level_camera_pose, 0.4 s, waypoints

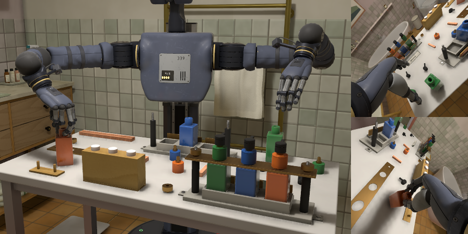R -336 320 1141, 0 100 0, 90 0 -43, 18, tips 15 27 125, 24 61 126, 6 59 125, -10 40 64, -21 40 58. L 336 236 1146, 0 100 0, 61 0 79, 96, tips 15 12 123, 21 -106 124, 4 -106 125, -13 -107 122, -28 -104 102. Base. Camera 1277, 0 24 97, 100 0 0
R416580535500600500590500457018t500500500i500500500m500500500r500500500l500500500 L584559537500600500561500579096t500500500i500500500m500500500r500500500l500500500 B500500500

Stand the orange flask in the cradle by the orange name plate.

R418576535500600499590500455003t501516495i499491497m500493497r500500496l501500497
